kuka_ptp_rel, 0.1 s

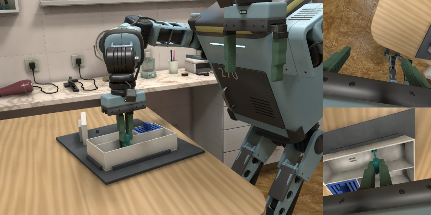R joints 126 -5 -108 59 -72 79 -32, 566 52 921, 1 -1 -100, 100 4 1, 10. L joints 3 124 37 98 121 -94 27, 453 405 1133, 0 0 -100, 0 -100 0, 110. Torso joints 403. Base. Camera 926 882 1252, -48 -83 -27, -86 51 -4

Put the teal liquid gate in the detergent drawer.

R: PTP_REL {A1 -0.15, A2 -0.06, A3 -0.06, A4 -0.11, A5 -0.07, A6 -0.09, A7 -0.05}
R: GRIP(0.2)
